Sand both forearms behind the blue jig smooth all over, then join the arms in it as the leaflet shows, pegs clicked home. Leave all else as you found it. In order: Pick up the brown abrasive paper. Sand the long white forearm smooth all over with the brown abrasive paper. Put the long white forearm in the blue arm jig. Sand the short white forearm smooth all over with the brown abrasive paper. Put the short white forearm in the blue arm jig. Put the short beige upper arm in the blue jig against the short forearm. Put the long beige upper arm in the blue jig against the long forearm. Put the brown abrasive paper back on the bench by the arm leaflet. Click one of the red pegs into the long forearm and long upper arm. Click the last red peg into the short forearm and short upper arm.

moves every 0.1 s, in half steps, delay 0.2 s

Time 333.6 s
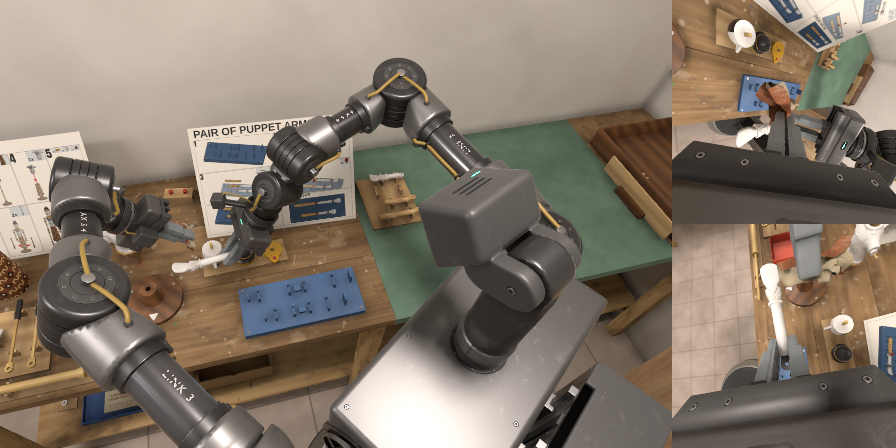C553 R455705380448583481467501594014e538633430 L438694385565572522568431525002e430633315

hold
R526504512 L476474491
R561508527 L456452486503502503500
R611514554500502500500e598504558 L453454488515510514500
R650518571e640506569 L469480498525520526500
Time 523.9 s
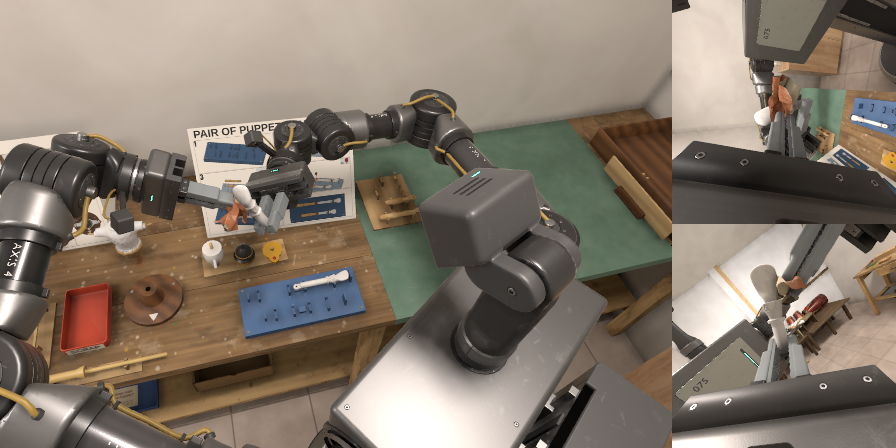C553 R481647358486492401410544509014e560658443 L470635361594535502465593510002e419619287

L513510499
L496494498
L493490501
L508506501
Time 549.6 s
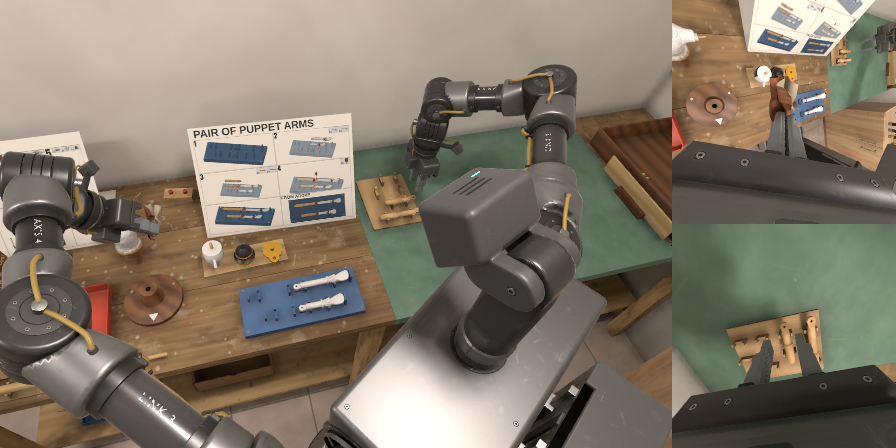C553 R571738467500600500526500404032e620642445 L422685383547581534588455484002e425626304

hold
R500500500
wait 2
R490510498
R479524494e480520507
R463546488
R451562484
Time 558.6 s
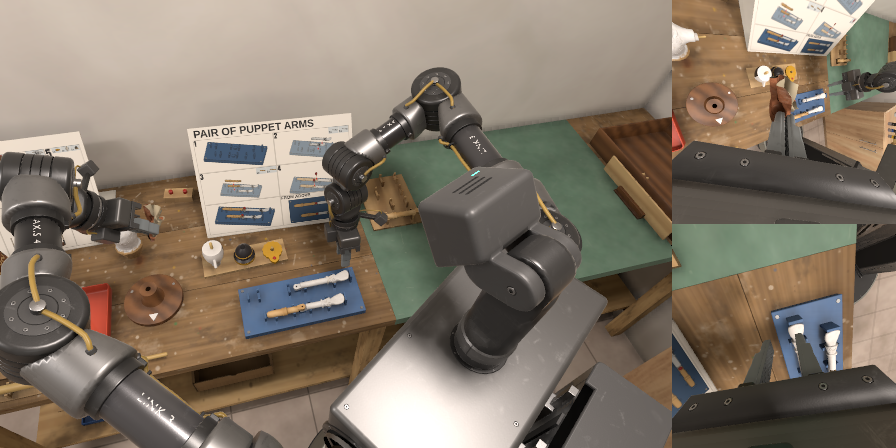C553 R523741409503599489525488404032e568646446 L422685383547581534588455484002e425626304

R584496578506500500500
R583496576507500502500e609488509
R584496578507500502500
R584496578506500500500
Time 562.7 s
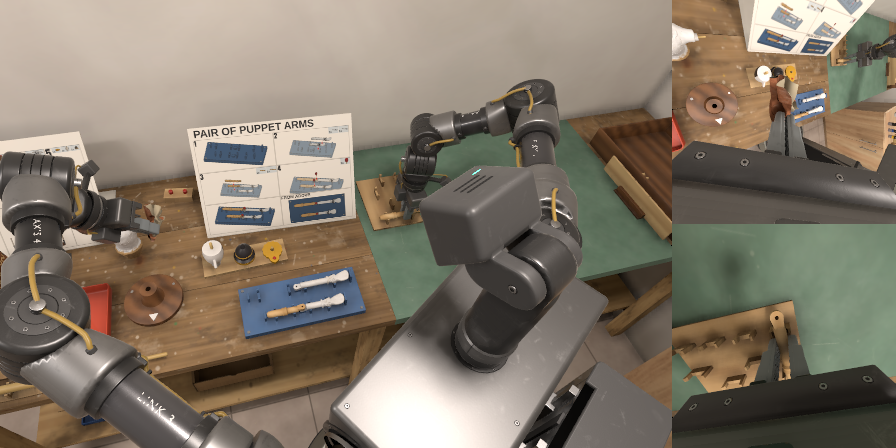C553 R565755453500600500526500403014e615652446 L422685383547581534588455484002e424626304

R493428495e513464497 Le500502500
R483412486e504456499
R442428455e460464509
R399460424e405476519
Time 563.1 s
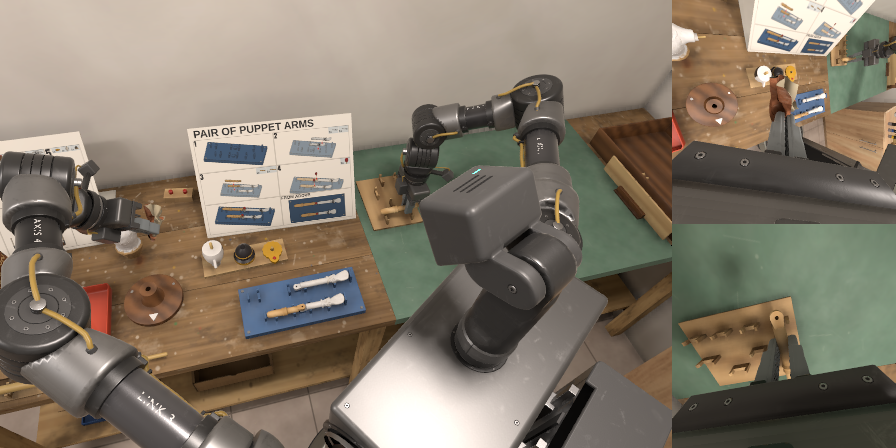C553 R564743452499600500526501403014e618646446 L422685383547581534588455484002e425626304

R368484400e360482522
R358490393e340490512
R359492390e334492499
R361494390e327496481
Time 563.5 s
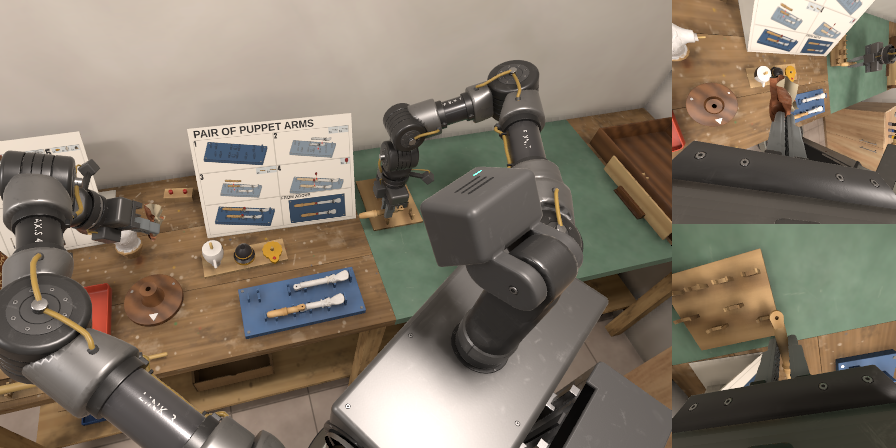C553 R541738435500600501526501403014e594643449 L422685383547581534588455484002e425626304

R359498390e324500466
R359502390e329504450
R357504391
R357504391
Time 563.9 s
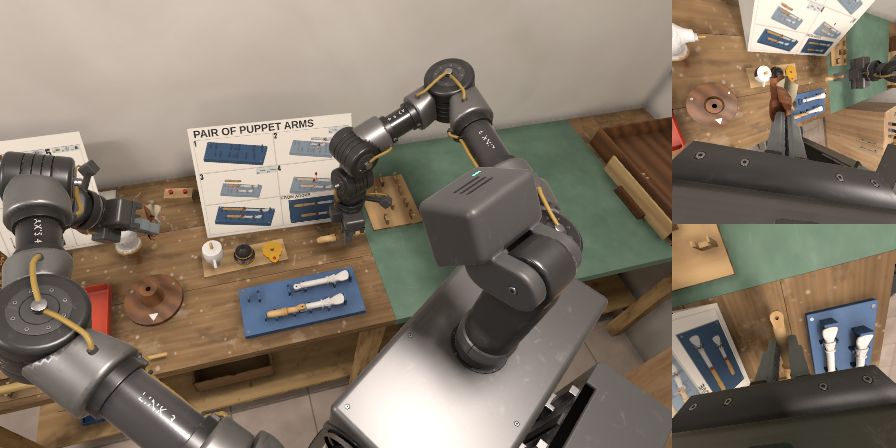C553 R514737414501600500526500403014e560642443 L423685383547581534588455484002e425626304

R361504393
R369510396e368510400
R411530429e410514425
R451550463e449526454
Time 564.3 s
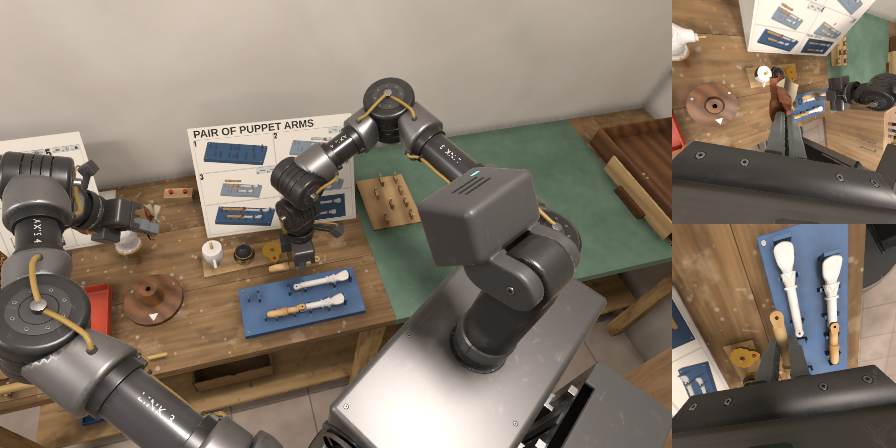C553 R487739393501600500526500403014e531645426 L422685383547581534588455484002e425626304

R485552492
R498542501500500503500
R501522504
hold
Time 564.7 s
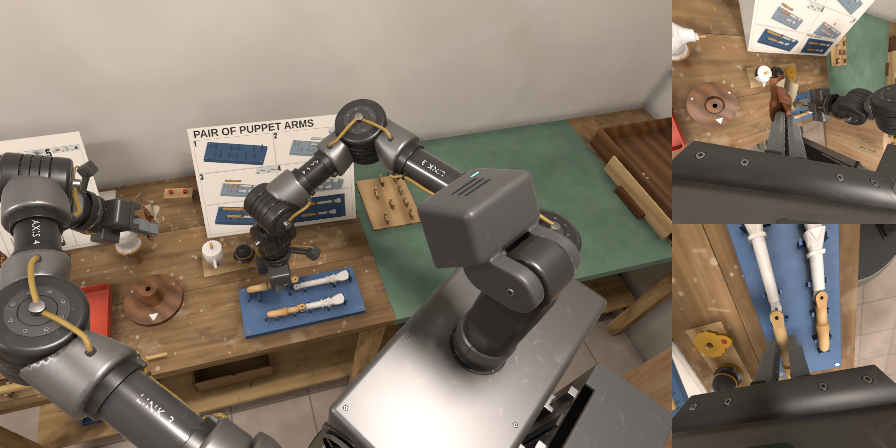C553 R480747388500600500526500403014e524650419 L422685383547581534588455484002e425626304

hold
hold
hold
hold
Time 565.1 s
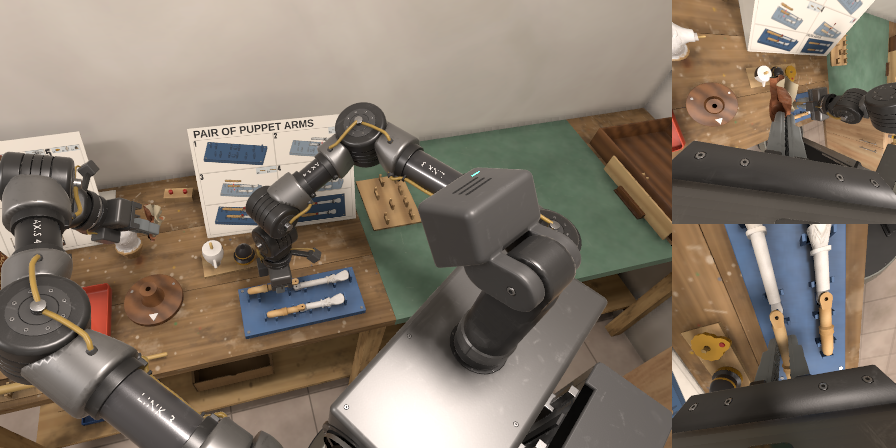C553 R480748388500600500526500403014e524651420 L422685383547581535588455484002e425626304

hold
hold
R502502499494500500500
R502506499487500498500
R502512499476500494500
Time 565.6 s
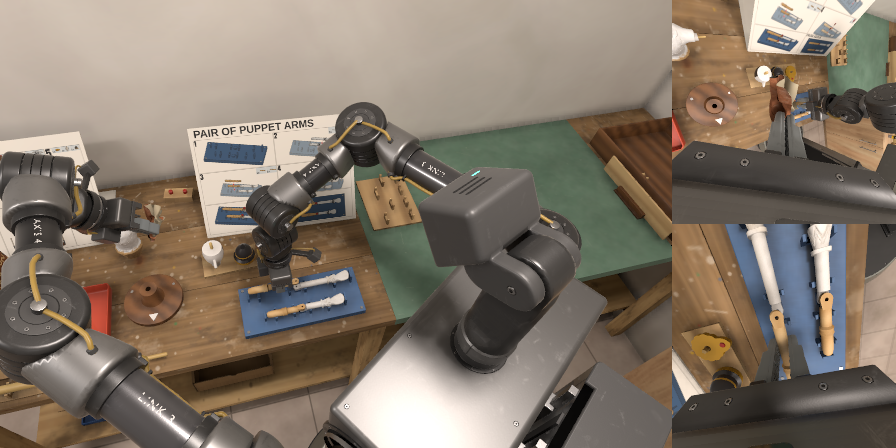C553 R480748388500600500526500403014e524651420 L422685383547581534588455484002e425626304

R500514500471500491500
R500518500475500493500
R502518499485500498500
R503518497
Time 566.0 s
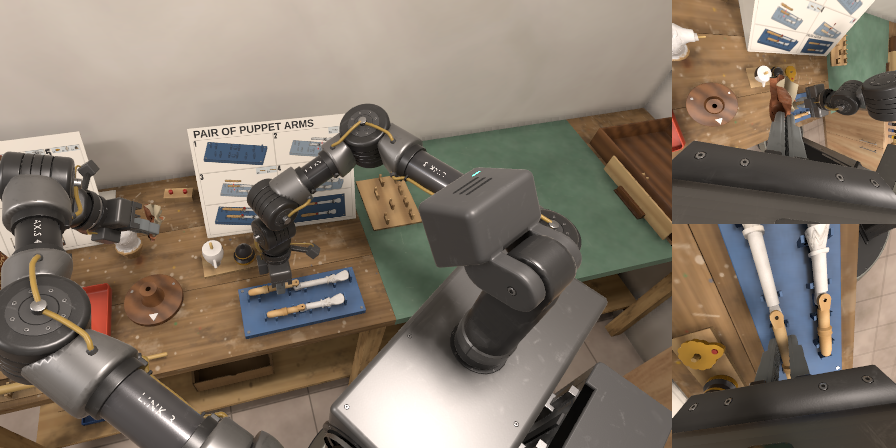C553 R480751388504599485525484405014e527655422 L422685383547581534588455484002e425626304

R502512499
R500508500
hold
R498502501500500500500
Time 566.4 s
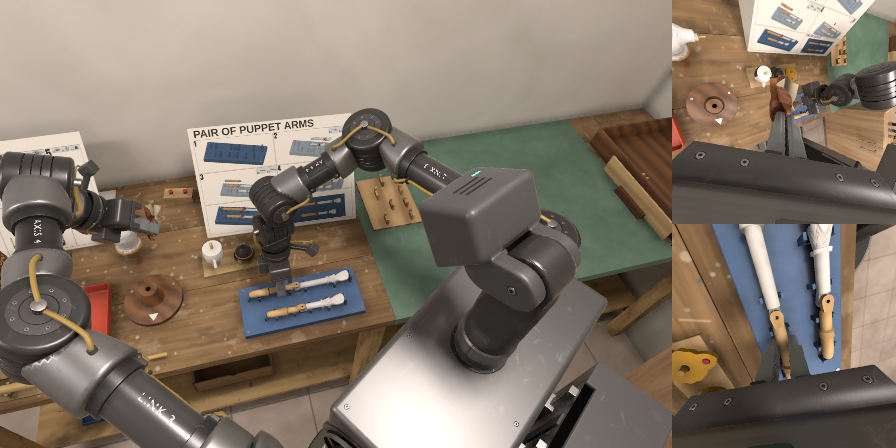C553 R481754388505598480525480405014e528658423 L422685383547581534588455484002e425626304

hold
hold
R500500500500500500514
hold
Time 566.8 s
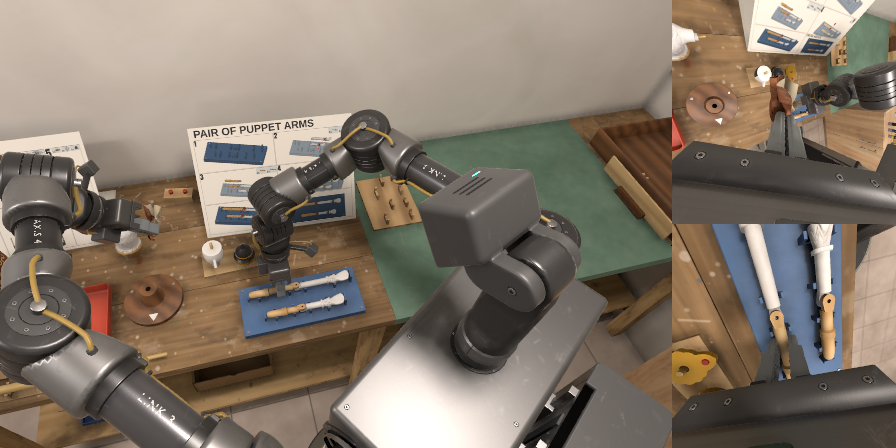C553 R481754388505598480525479405014e527658423 L422685383547581534588455484002e425626304

hold
hold
hold
hold
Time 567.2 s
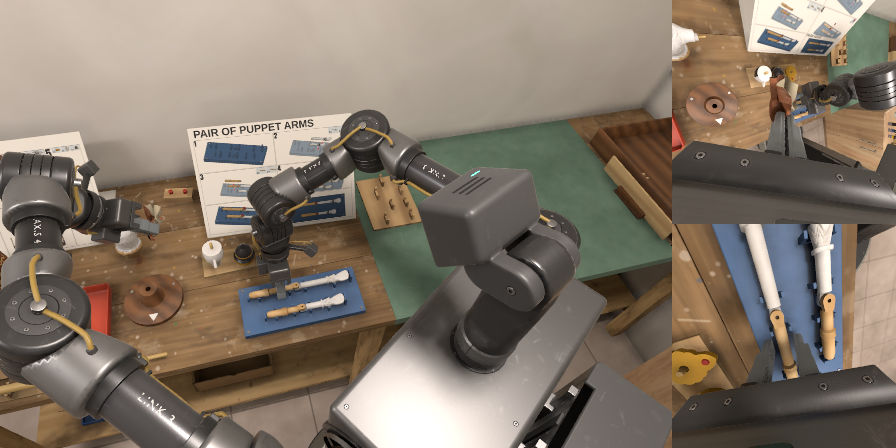C553 R480754388505598480525479405028e527658422 L422685383547581534588455484002e425626304

R500488500 L502500499501510507500
R500472500 L506502498503522516500
R500444500 L510500496507540529500
R505422503501502502500 L514502495510554539500
R524398516508500503500e529422527 L515498492510564545500
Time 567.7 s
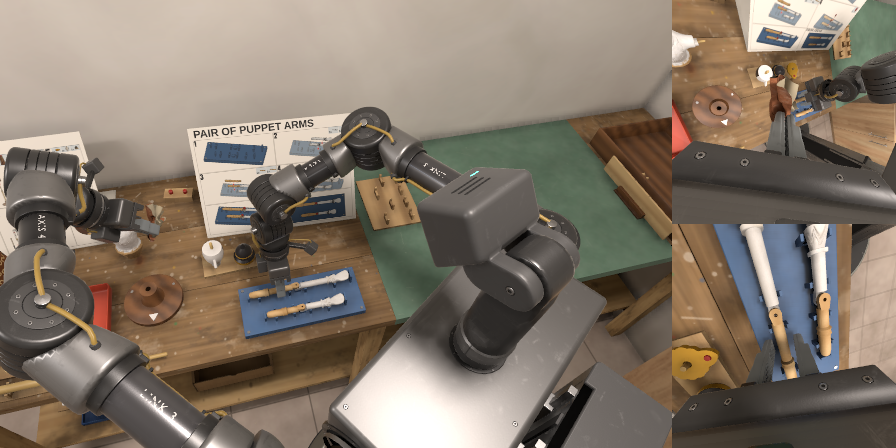C553 R480749388505598480525479405028e528655423 L423686382544585530589464471002e426623305

R550382533515500502500e549404537 L516500491507568544500
R573368553522500504500e567374537 L515498492504570541500
R592364566524500506500e588362534 L515500492503570540500
R610372574521500506500e613360532 L513500494500572537500
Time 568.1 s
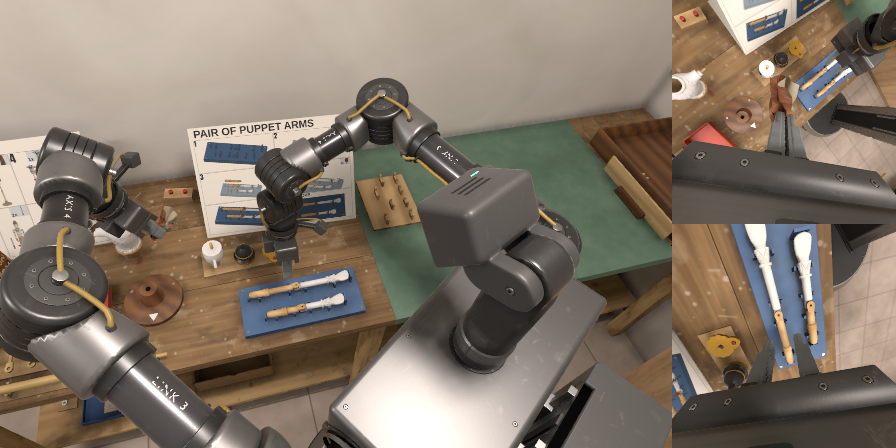C553 R488727393502599489525489404028e537637430 L426685381529594518573491432002e432614308

R621384578515500502500e637376532 L513498491496574535500
R633396583e655408532 L515496492492574533500
R640406587e673424524 L513498494489570530500
R642414586e679440513 L510498496491556524500e538482525
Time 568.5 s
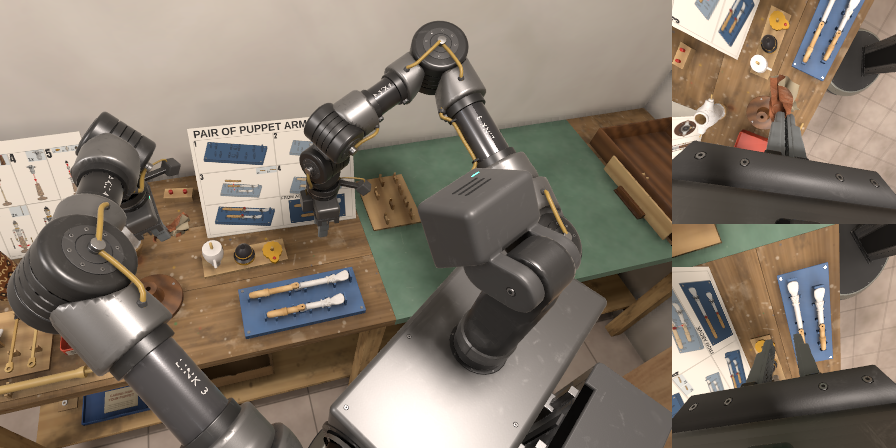C553 R511703408499600500525501403028e562613436 L428685379511599507532503405002e441605314

R632420581e670454500 L506498498493540517500e520494517
R602438559e631466489 L502500496497522508500
R570456540e587474485
R534478521
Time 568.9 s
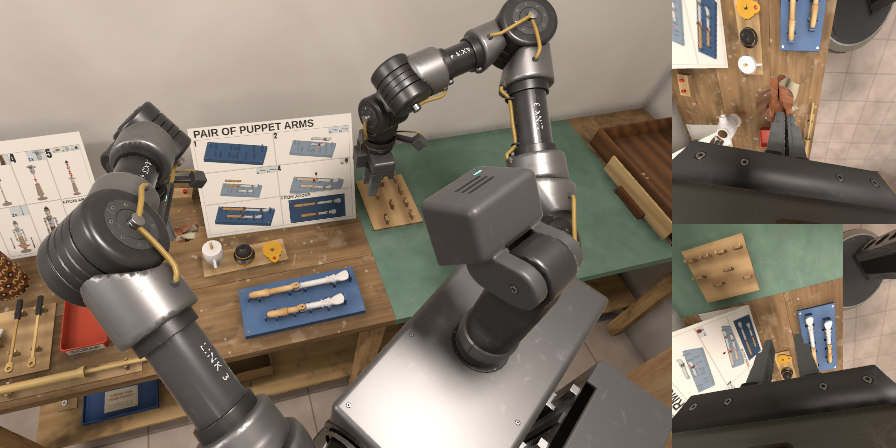C553 R536688424498600500525500403028e594603437 L430685379500600500502500400002e446603317

R511492509 L497500500
hold
hold
hold
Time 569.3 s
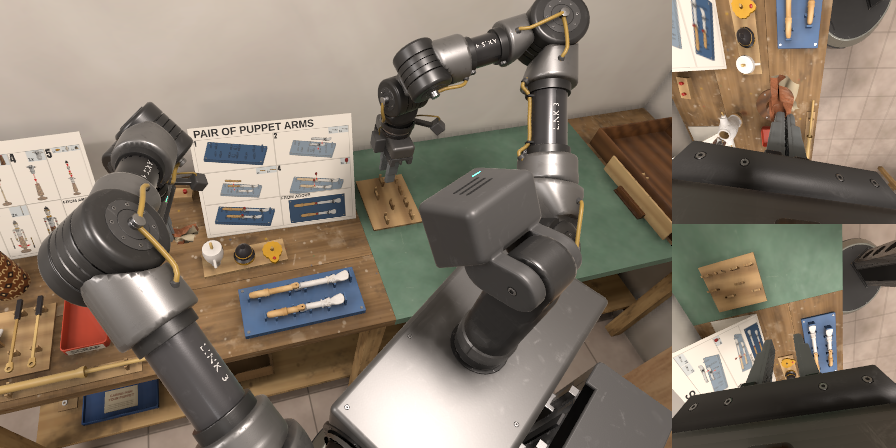C553 R540685426499600500525500403028e600602436 L430685379500600500502500400002e447603317

R502498499 B500500502
B500500508
B500500518
B500500530
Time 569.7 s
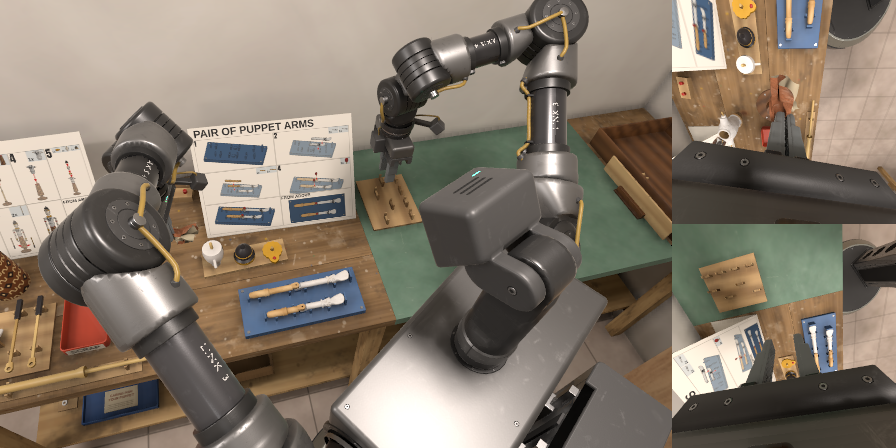C553 R539685426500600500526500403028e599601436 L429685378500600500503500400002e447603317

R496500498 B500500540
L496500495 B500500548
B500500556
R499500498 B500500563
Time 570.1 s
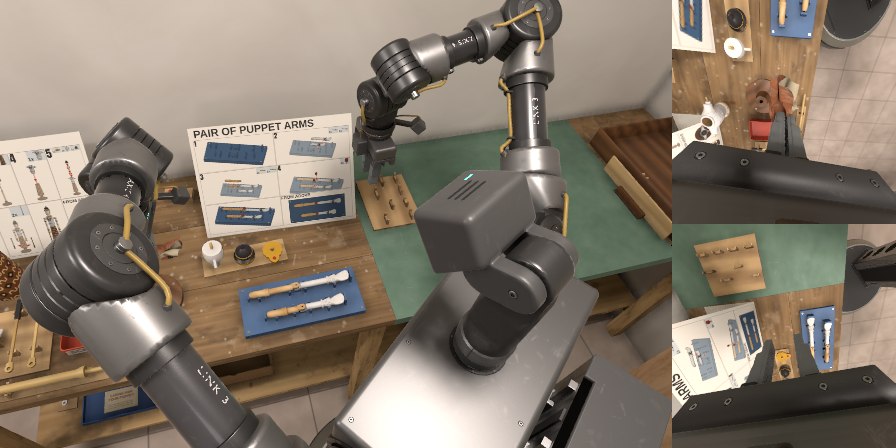C553 R526685423500600500536500407028e584602439 L421685364500600500513500401002e445603305

L500500497 B500500570
B500500576
B500500581
R499498496 B500500583
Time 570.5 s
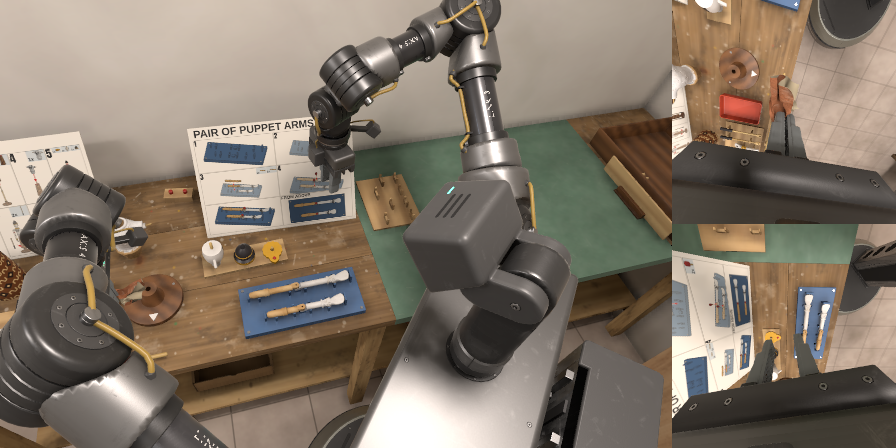C553 R501686414500600500553500415028e555602441 L410685335500600500532500405002e445603281

L500498497500498500500 B500500585
L502498499 B500500587
B501500586
B501500585
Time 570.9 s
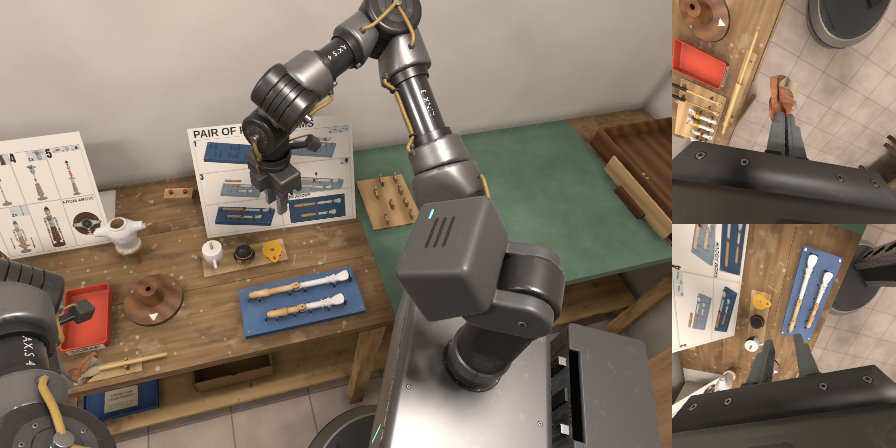C553 R475685396500600500572500431028e520601435 L405685298500600500554500416002e451603254

B500500582
R500500500 B500500578
B500500572
B500500566
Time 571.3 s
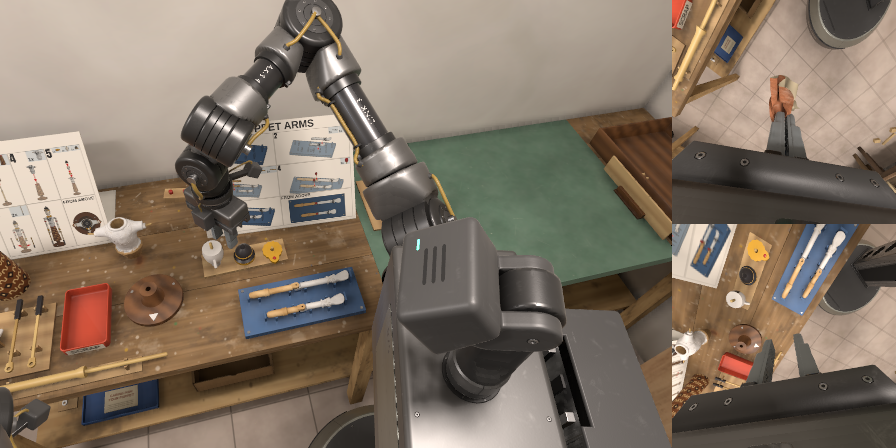C553 R453685372500600500586500449028e489601421 L408685261500600500572500431002e464603229

R501500502 B500500558
L500500503 B500500550
B500500542
B500500533
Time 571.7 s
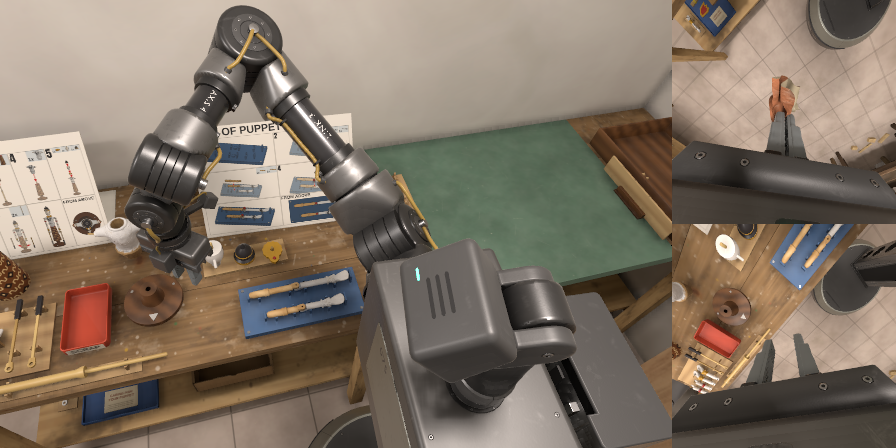C553 R442685353500600500594500465028e468601407 L416685235500600500583500444002e476603214

R503500503 L500498503 B500500522
R501500504 B500500512
L500500506 B503500504
B511500500
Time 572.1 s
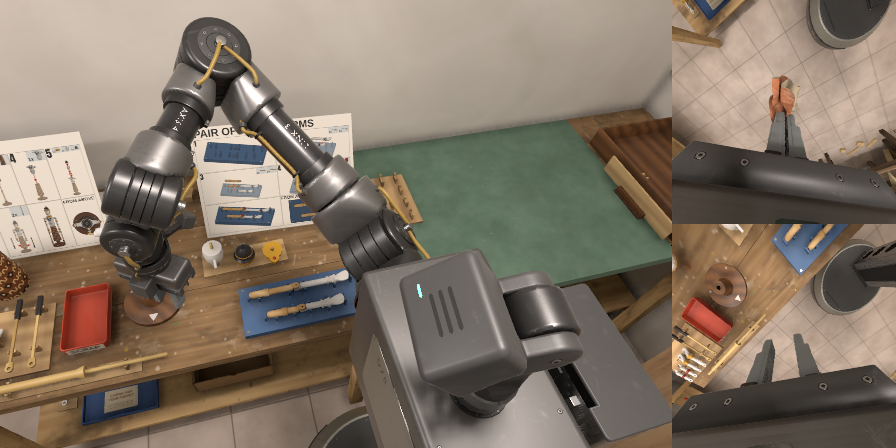C553 R438685344500600500596500471028e461602400 L421685225500600500587500450002e482603208

R498500501 L498500501 B521500499
B533500500
B543500501
B553500501
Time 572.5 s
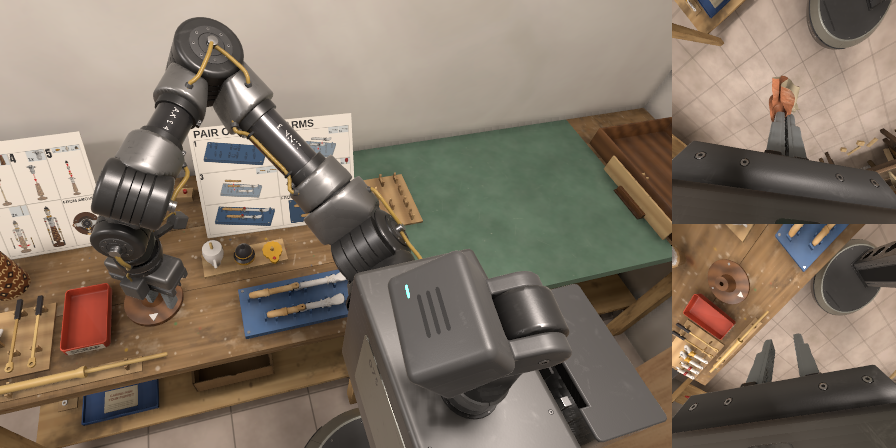C553 R431685343499600500596500471028e454602399 L414685224500600500587500450002e475603206

B561500500
B566500500
B570500500
B571500500
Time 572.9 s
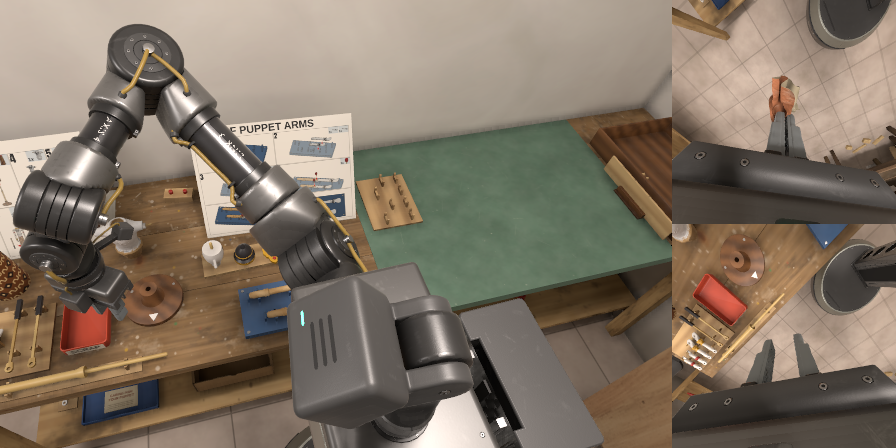C553 R408685336500600500596500471028e431602392 L391685217500600500587500450002e452603200

B571500500
B569500500
B564500500
B557500500
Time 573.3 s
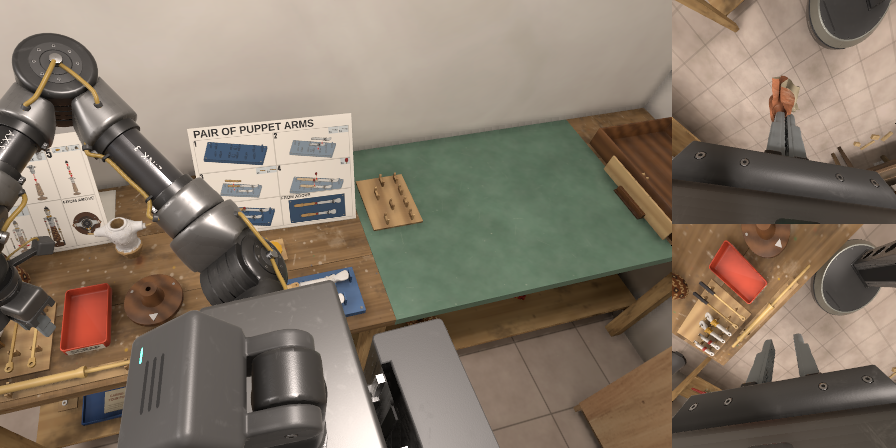C553 R380685328500600500596500471028e403602384 L363685209500600500587500450002e424603192

B549500500
B539500500
B528500500
B517500500
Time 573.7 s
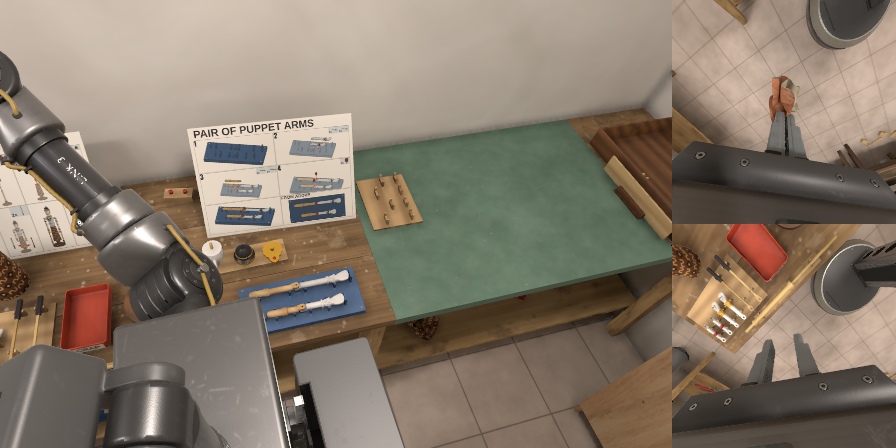C553 R360686323500600500596500471028e383602378 L342686204501600500587500450002e404603186

B506500499
B500500496
B499500490
B500500484
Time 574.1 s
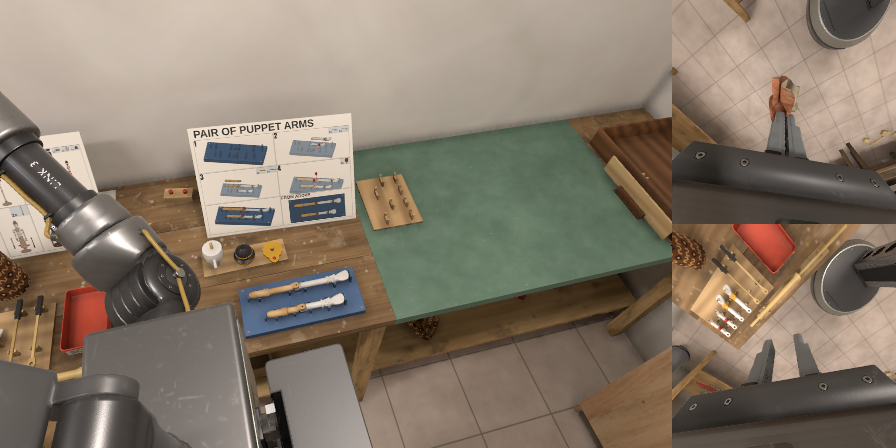C553 R356685322500600500596500471028e379602377 L339685203500600500587500450002e400603185

B500500479
L496502501 B500500475
L498500501500502500500 B500500470
R504498502 B500500465
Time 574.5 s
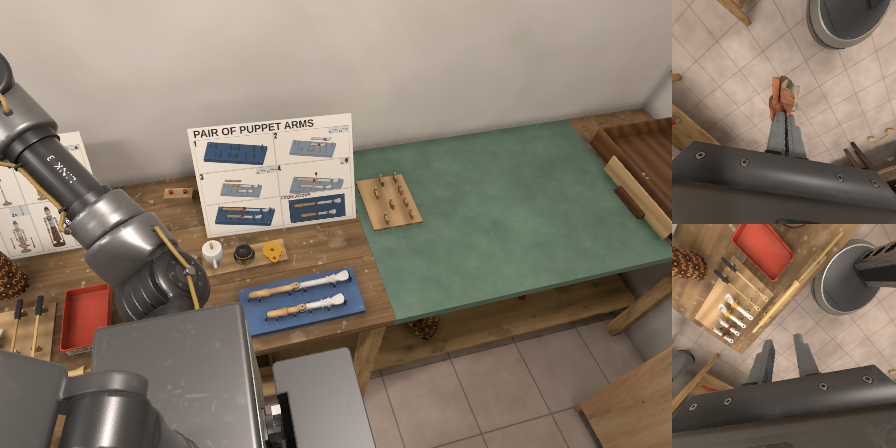C553 R359685328500600500594500466028e385602383 L335685210500600500584500445002e396603190

L503498503 B500500460
R501500502 B500500455
B500500451
B500500447
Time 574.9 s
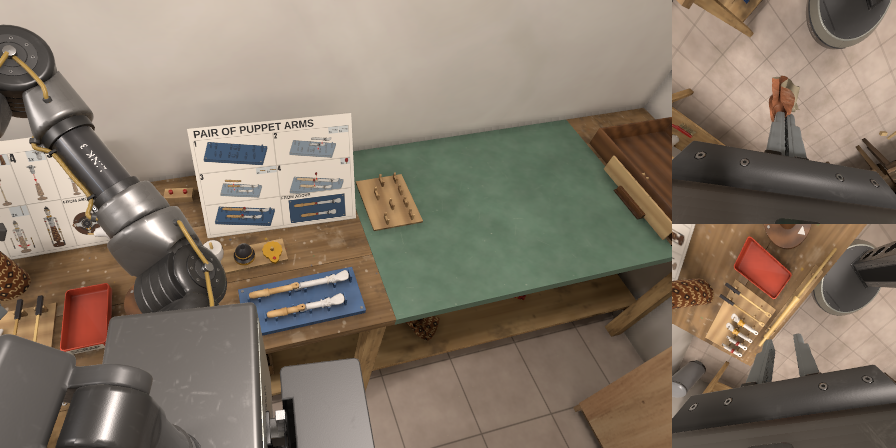C553 R366685341500600500590500456028e398602393 L330685227500600500577500436002e387603200

R501500502 B500500443
B500500438
B500500434
B500500430
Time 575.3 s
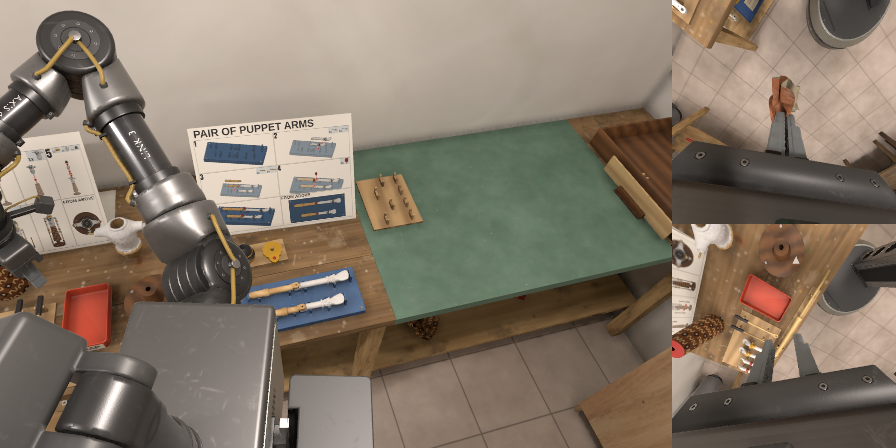C553 R379685359500600500582500442028e419602404 L324685252500600500565500424002e377603215

R501500502 L500500503 B500500428
B500500424
B500500420
B500500419
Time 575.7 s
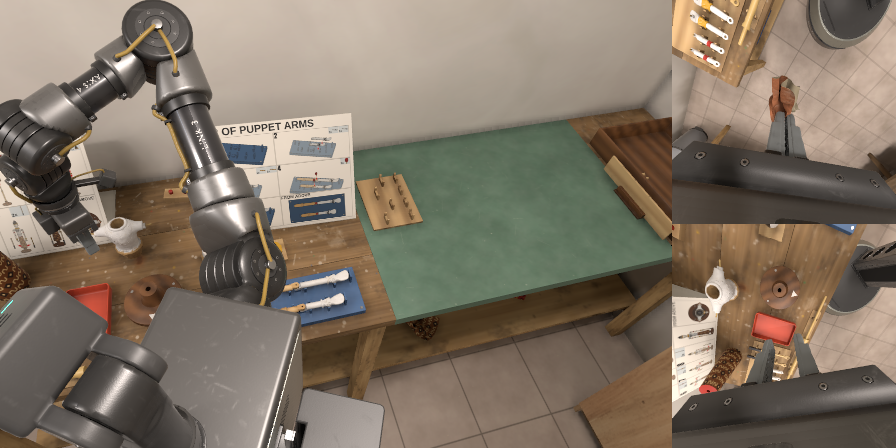C553 R399685378500600500568500427028e447602414 L324685284500600500549500413002e368603238

B500500417
B500500414
B500500411
B500500411
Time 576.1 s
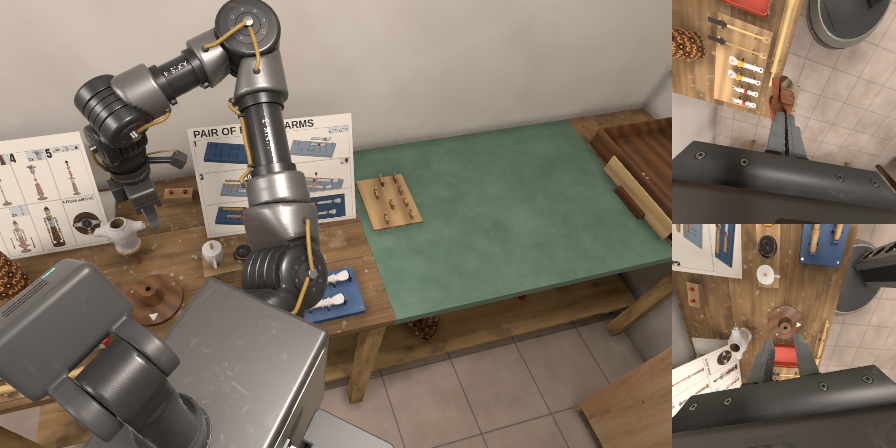C553 R427685394500600500549500413028e482602418 L331685321500600500527500404002e363603266

B500500409
B500500409
R502498499 B500499407
B500499407
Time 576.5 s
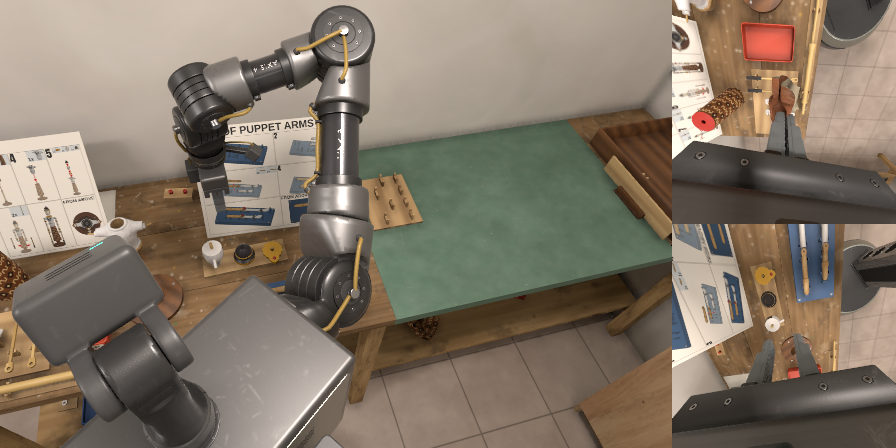C553 R460685403500600500525500403028e519602412 L349685357500600500501500400002e365603295

B499499407
B499499408
L502498499 B500499408
B500499410
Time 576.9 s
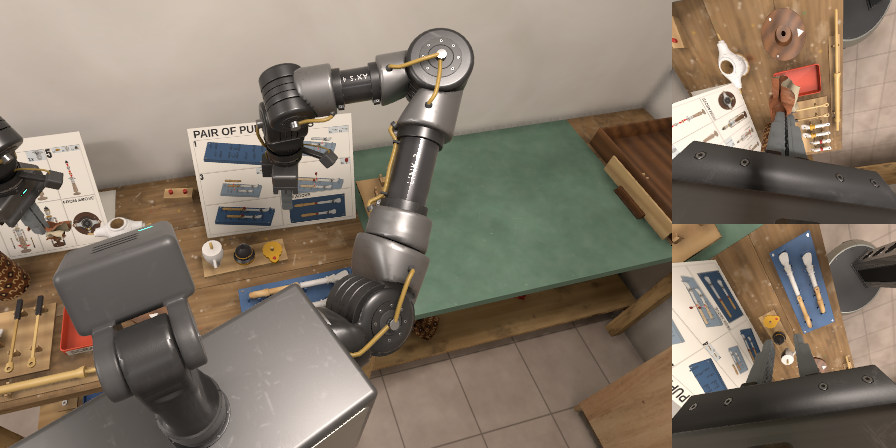C553 R495685404500600500499500400028e555602397 L376685388500600500475500403002e376603324

B500499410
B500499412
B500499414
B500499416
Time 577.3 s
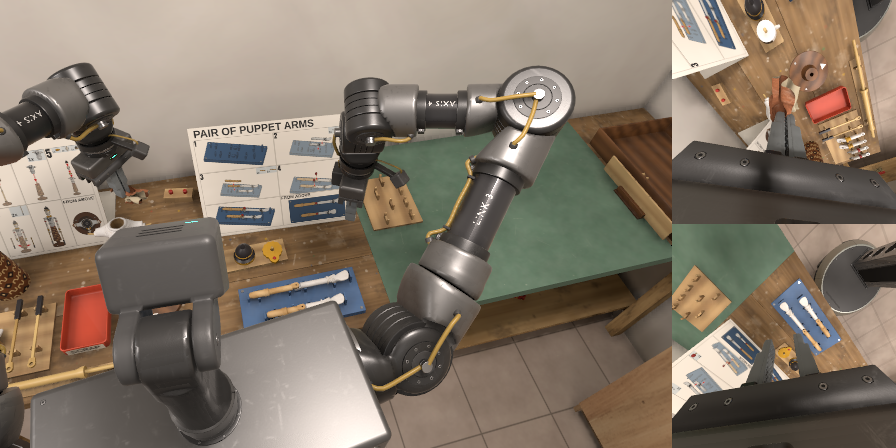C553 R528685396500600500474500404028e584602374 L409685411500600500451500413002e393603349

B500499418
R499500498 L499500498 B499499422
B499499424
B499499427
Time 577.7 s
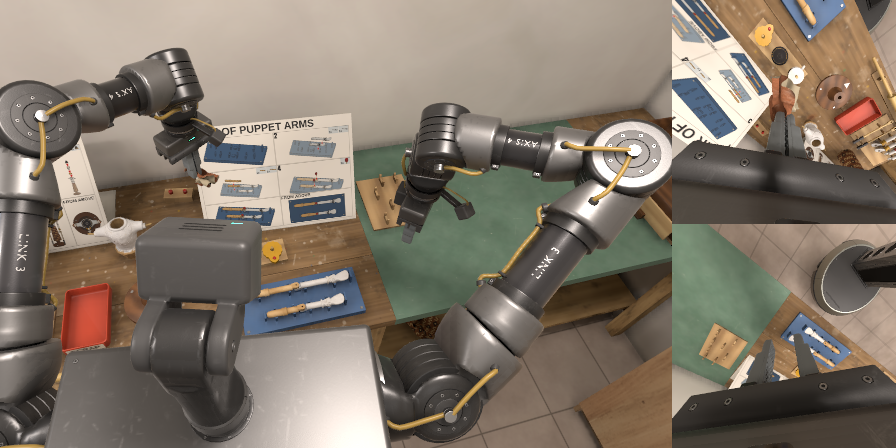C553 R555685381500600500452500412028e605602347 L443685423500600500433500426002e413603367

B500499431
B500499435
L497500500 B500499439
B499499444
